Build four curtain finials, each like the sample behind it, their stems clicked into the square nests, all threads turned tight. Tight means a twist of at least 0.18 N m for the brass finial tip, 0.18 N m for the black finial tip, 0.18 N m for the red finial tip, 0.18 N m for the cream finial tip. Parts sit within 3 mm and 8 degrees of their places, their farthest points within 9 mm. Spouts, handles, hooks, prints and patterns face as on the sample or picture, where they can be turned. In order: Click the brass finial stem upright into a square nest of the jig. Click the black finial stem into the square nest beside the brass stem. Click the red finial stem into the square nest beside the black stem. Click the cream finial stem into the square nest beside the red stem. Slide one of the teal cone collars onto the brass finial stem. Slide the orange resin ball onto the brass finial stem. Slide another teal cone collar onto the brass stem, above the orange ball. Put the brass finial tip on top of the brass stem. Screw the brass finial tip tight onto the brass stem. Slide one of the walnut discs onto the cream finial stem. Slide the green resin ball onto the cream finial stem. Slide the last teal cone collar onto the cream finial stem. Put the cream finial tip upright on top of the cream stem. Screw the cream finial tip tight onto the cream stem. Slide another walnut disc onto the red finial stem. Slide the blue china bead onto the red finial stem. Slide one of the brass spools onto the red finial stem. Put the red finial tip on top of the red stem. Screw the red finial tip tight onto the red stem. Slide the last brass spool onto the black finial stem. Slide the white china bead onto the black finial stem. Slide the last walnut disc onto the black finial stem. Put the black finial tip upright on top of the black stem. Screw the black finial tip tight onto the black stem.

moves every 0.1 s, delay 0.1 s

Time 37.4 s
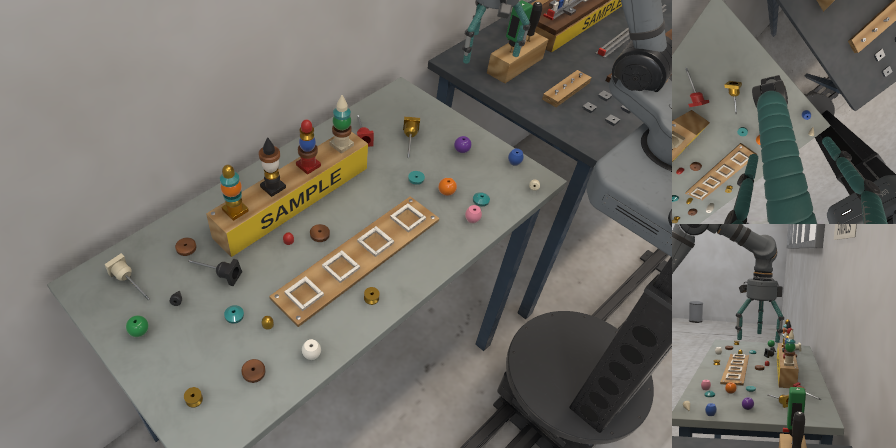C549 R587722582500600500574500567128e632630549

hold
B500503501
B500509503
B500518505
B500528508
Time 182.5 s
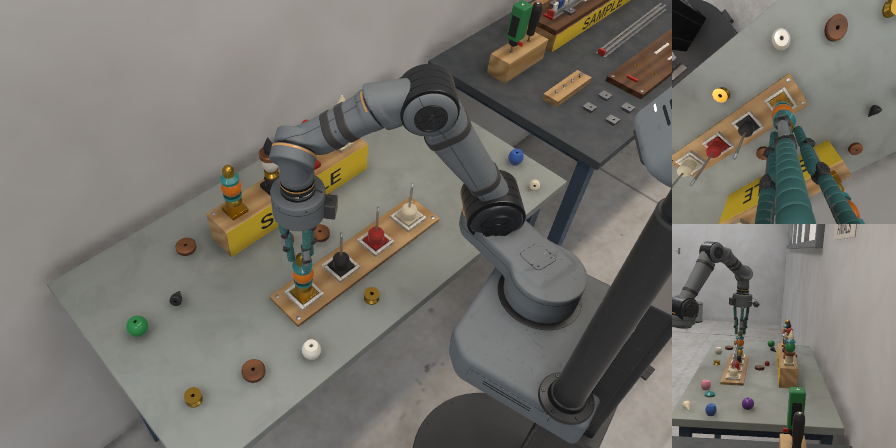C549 R480755449500600500437500422031e533656451

R499500500500526500500
R499500500500539500500e500503502
R500500501500549499500
R501500501500552500500
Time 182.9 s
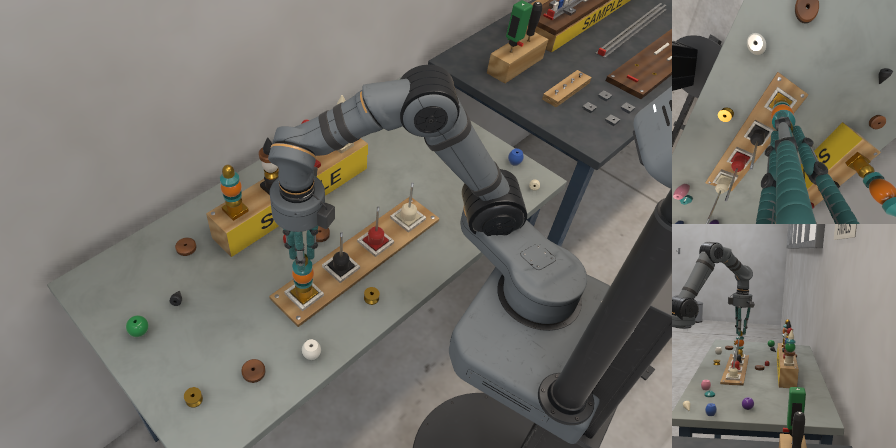C549 R479755449500600500406500467025e533657451

R501500501500553500494
R501500501500554499500
R501500501500554499500
R501500501500553499500
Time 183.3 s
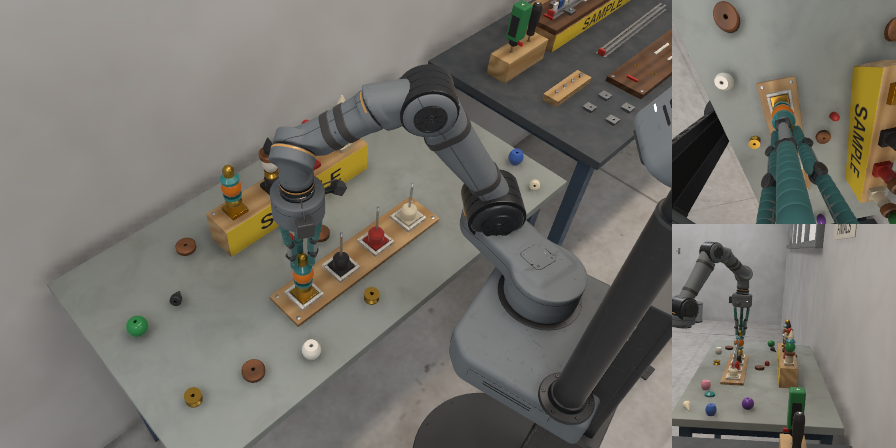C549 R479755449500600500411500545025e532656450

R501500501500554500500
R501500501500554500500
R501500501499554499500
R501500501499553499500
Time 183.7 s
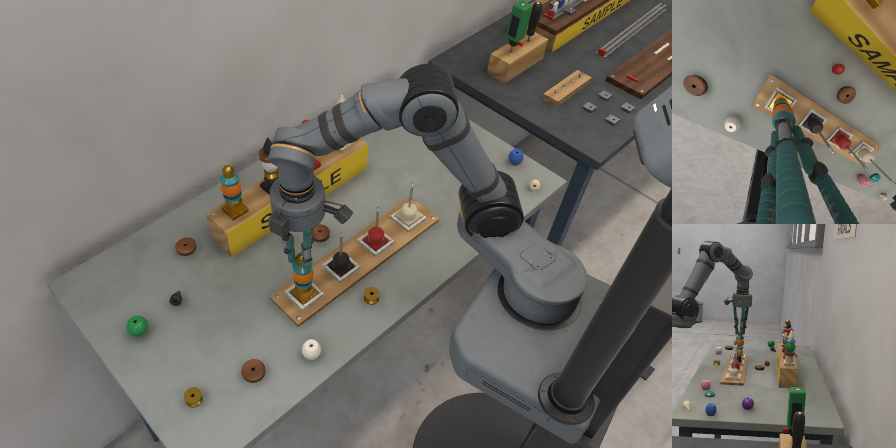C549 R479755449500600500472500596025e532656450

R501500501500553500500
R501500501500553500500
R501500501500554499500
R501500501500554499500
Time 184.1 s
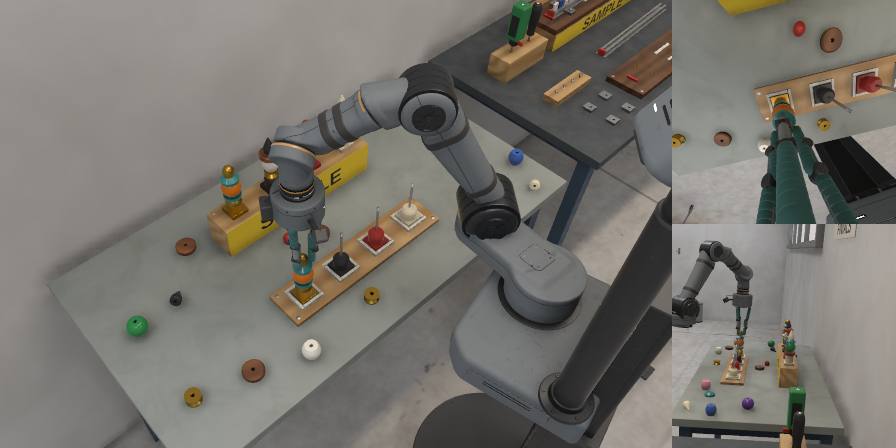C549 R479755449500600499550501587025e532655449

R501500501500554499500
R501500501500554499500
R501500501500554499500
R501500501500554500500e500501501
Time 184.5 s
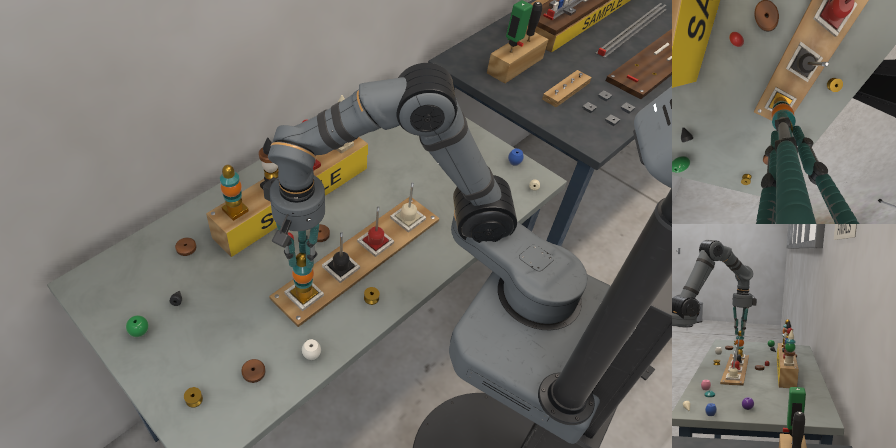C549 R479755449500600499597500523025e531654449

R501500501500553499500
R501500501500553499500
R500500501500554499500
R501500501500554499500
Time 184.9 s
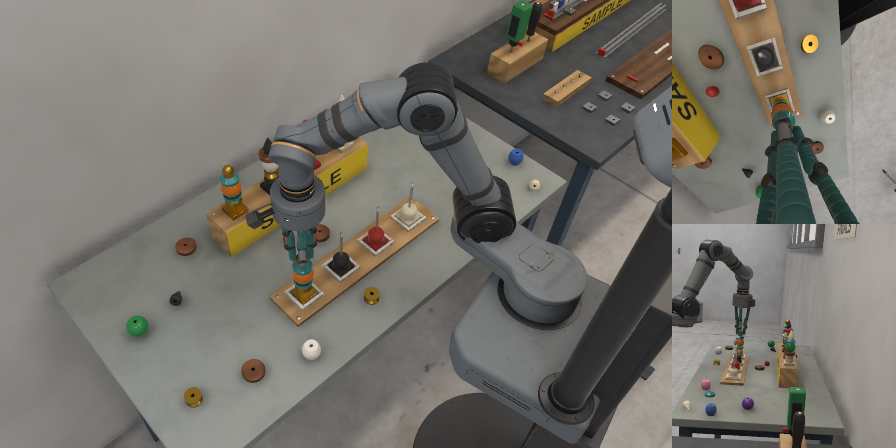C549 R479755449500600499584500445025e532654448

R501500501500554499500
R501500501501554499500
R501500501501549499500
R501500501500531499500
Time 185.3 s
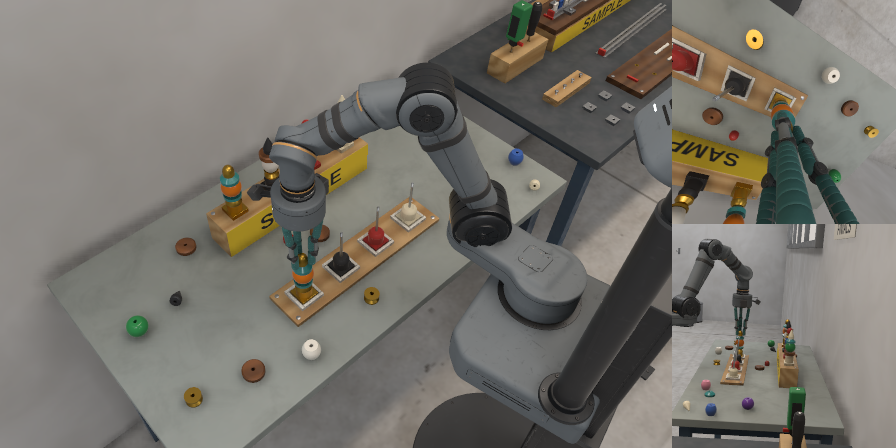C549 R479755449499600500520500402025e531653447

R501500501500511499500
hold
hold
R501500501500488500510
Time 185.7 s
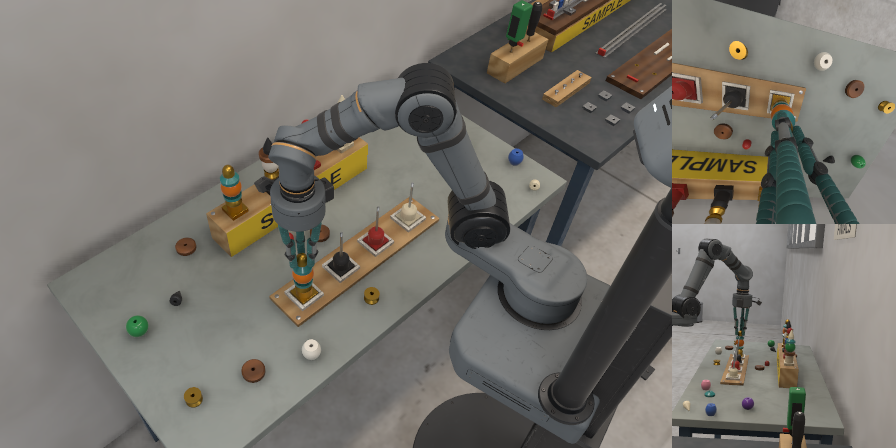C549 R479755449499600499510499401025e531653447

R501500501500474500506
R500500501500460500500
R500500499500451500500
R500500499500448500500
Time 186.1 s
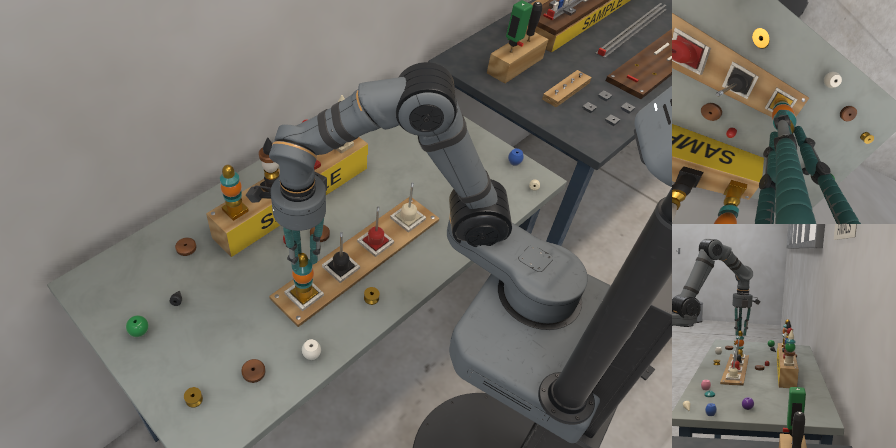C549 R480755450500600499561499421031e531653447

R499500500500447501500
R500500500500446501500
R500500500500447500500
R500500500500447500500
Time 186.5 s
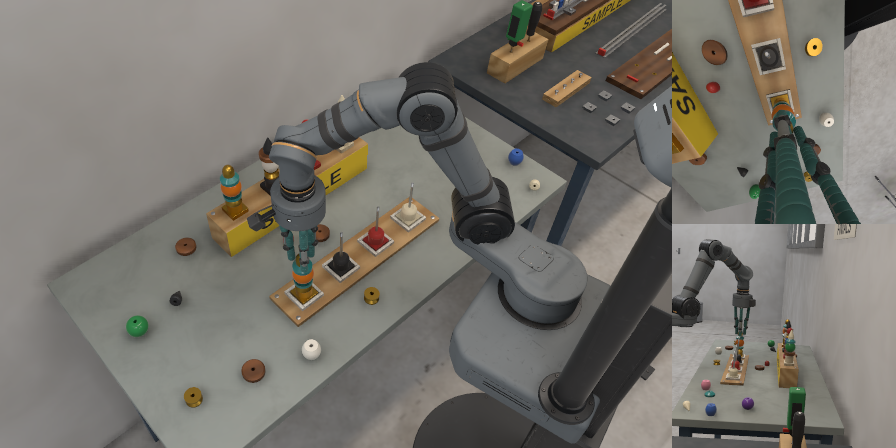C549 R479755449500600499599500490031e531654448

R500500500500447500500
R500500500500446501500
R500500500500446501500
R500500500500446500500
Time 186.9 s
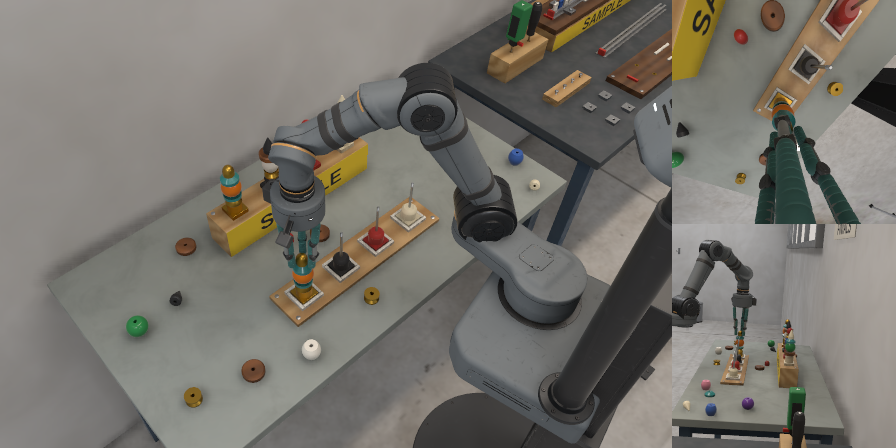C549 R479755449500600500576501565031e532654449

R500500500500446500500
R500500500500446500500
R500500500500447500500
R500500500500447500500
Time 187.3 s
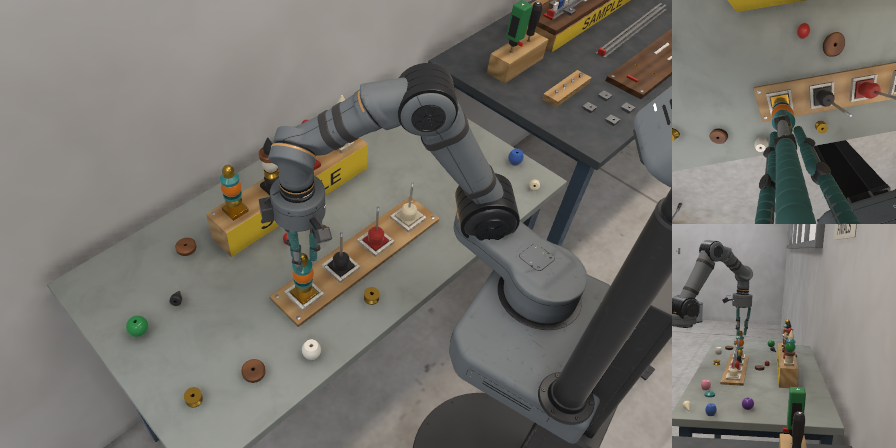C549 R479755449500600500505500600031e532655449

R500500500500447500500
R500500500500446500500
R500500501500447500500
R500500500500447500500
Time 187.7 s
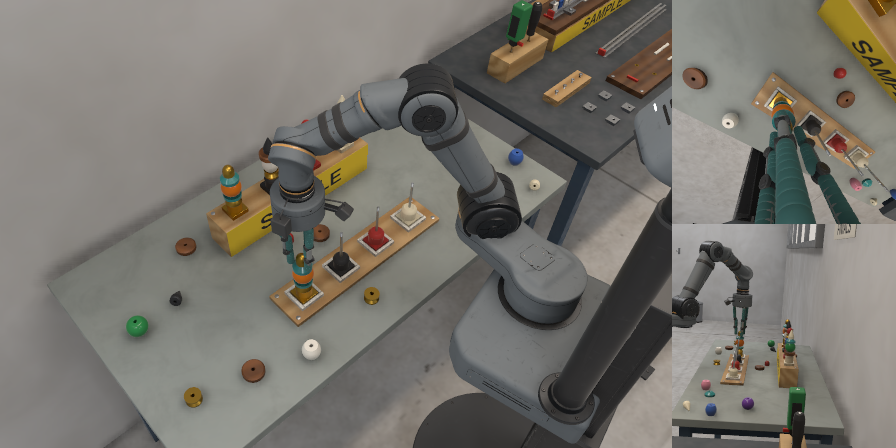C549 R479755450500600500431500572031e532655450

R500500500500447500500
R500500500500446500500
R500500500500447500500
R500500500500447501500
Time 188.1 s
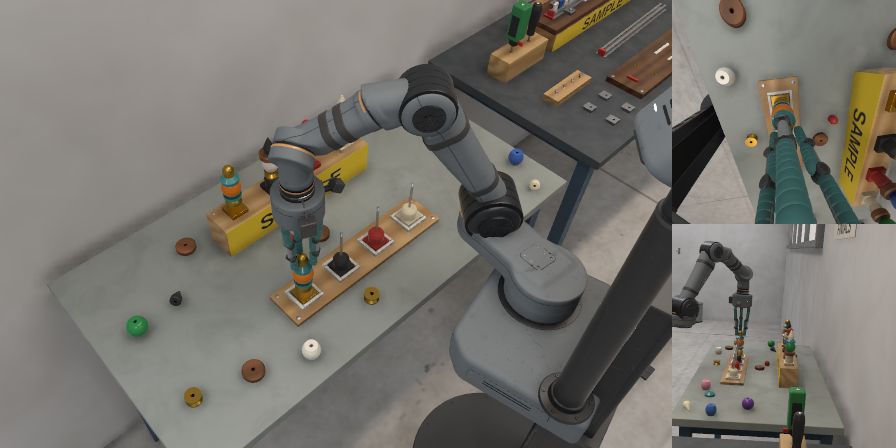C549 R479755449500600500400500499031e532656450

R500500500500447501500
R500500500500446500500
R500500500500450500500
R500500500500469500500
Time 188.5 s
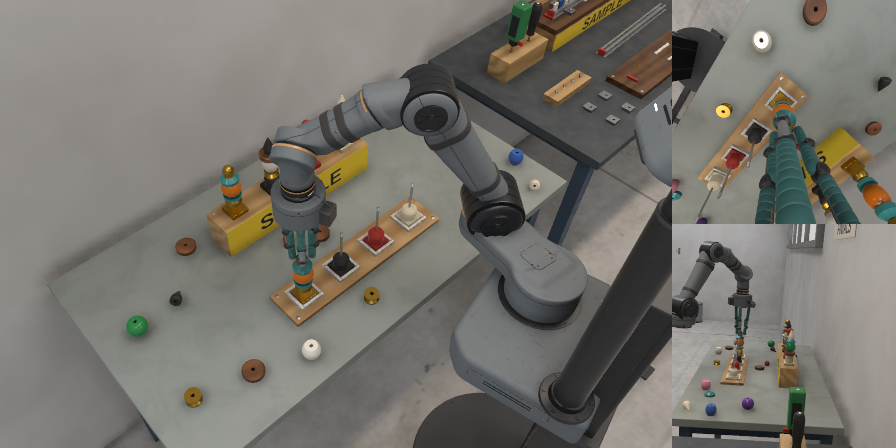C549 R479755449500600500430500428031e533656451

R500500500500489500500
hold
hold
R500500500500513500490e501503502
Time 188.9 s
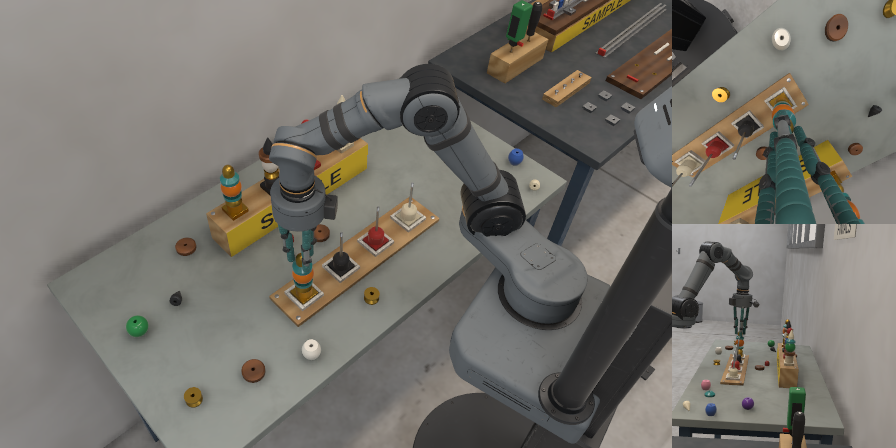C549 R479755449500600500438500422031e533656451

R500500500500527500500
R501500500500539500500
R500500501500548499500
R500500501500553499500
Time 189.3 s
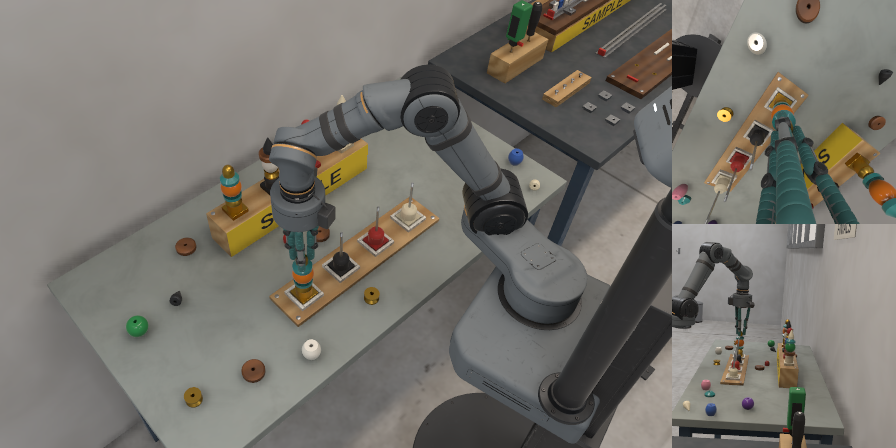C549 R479755449500600500406500466025e533657451

R501500501500554500494
R501500501500554500500
R501500501500553500500
R500500501500554499500
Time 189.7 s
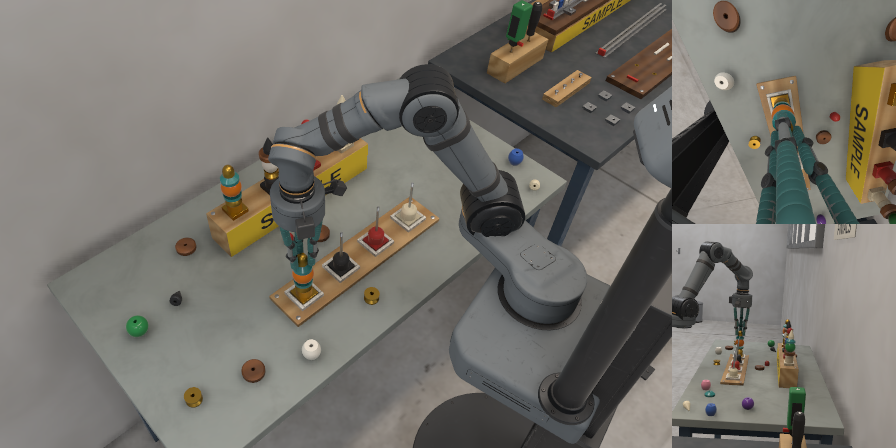C549 R479755449500600500411500545025e532656450

R500500501500554499500
R501500501500553500500
R501500501500553500500
R501500501500554500500
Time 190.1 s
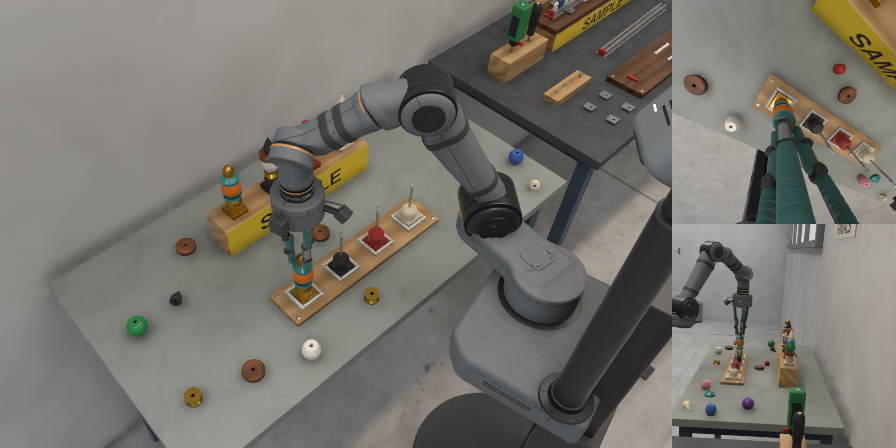C549 R479755449500600500471500596025e532655450

R501500501500554499500
R501500501500554499500
R501500501500554499500e501501501
R501500501500554499500
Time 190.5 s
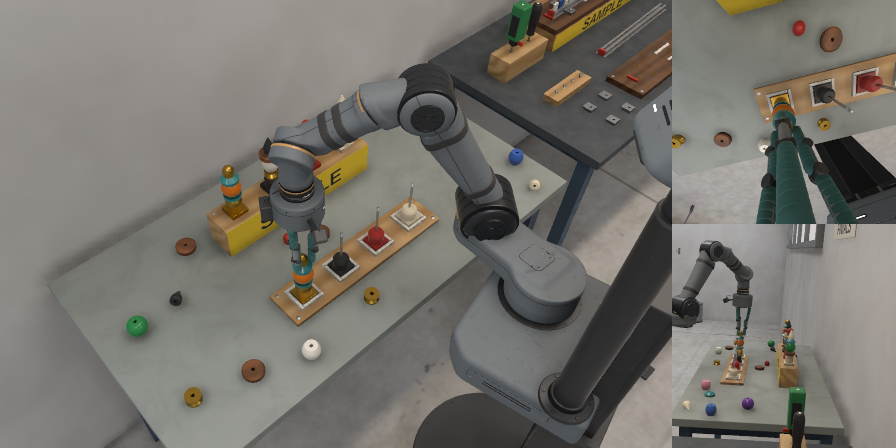C549 R479755449500600499550501586025e532655450

R501500501500554499500
R501500501500554499500
R501500501500550499500
R501500501500538499500
